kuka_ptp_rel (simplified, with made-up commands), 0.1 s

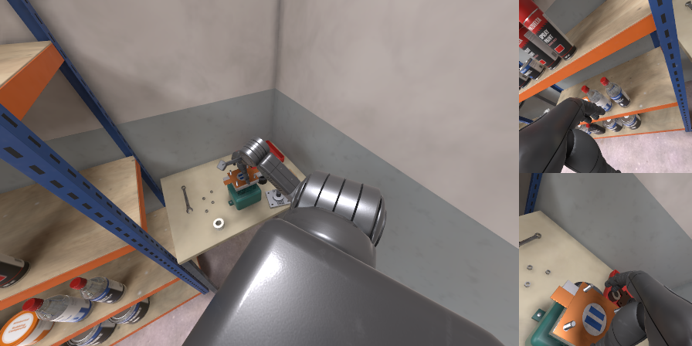R joints -7 29 22 126 16 -90 24, 355 -447 189, 2 -6 -100, 87 -49 5, 96, tips 15 -12 123, 24 105 124, 6 106 125, -10 40 66, -22 39 60. L joints -11 6 -3 136 5 -87 3, 329 198 143, 0 0 -100, -100 8 0, 96, tips 15 12 123, 21 -106 124, 4 -106 125, -13 -107 122, -28 -104 102. Torso joints 385. Base. Head -58 47. Camera 31 -69 716, 36 -57 -74, -85 -53 0

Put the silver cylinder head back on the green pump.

R: PTP_REL {A1 0.20, A2 0.71, A3 1.16, A4 1.02, A5 1.20, A6 -1.59, A7 -0.23}
